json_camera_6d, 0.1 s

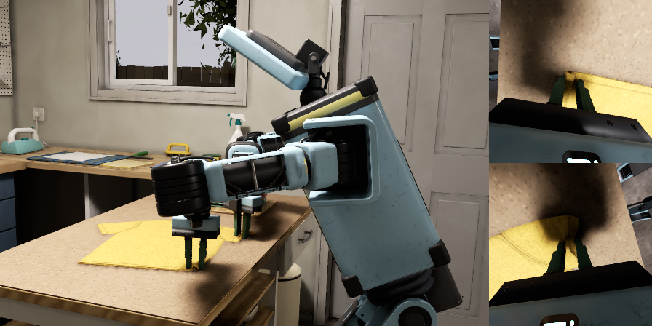R -8 212 1509, -3 99 15, 77 12 -62, 20. L -121 250 1242, -3 99 15, -99 -5 13, 21. Base. Camera 1291, 3 -99 -15
{"right": {"position": [-0.008, 0.212, 1.509], "rotation": [0.632, -0.099, 0.769, 0.775, 0.117, -0.621], "gripper": 0.020}, "left": {"position": [-0.121, 0.250, 1.242], "rotation": [-0.134, 0.143, -0.981, -0.990, -0.054, 0.128], "gripper": 0.021}, "base": [0.000, 0.000, 0.000]}

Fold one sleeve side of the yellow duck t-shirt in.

{"right": {"position": [-0.009, 0.214, 1.510], "rotation": [0.633, -0.100, 0.768, 0.774, 0.116, -0.623], "gripper": 0.021}, "left": {"position": [-0.122, 0.252, 1.242], "rotation": [-0.132, 0.142, -0.981, -0.991, -0.052, 0.126], "gripper": 0.022}, "base": [0.000, 0.000, 0.000]}
